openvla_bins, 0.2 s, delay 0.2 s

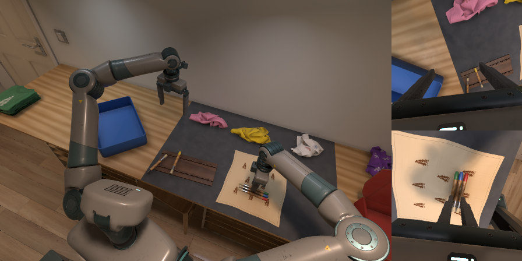R 265 252 950, -3 67 74, -34 69 -64, 21. L -111 -116 1035, -4 67 74, 85 41 -33, 128. Base. Camera 1820, 3 -67 -74

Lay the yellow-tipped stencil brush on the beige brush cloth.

109 122 132 129 112 111 42 128 128 128 128 128 128 255 128 128 128
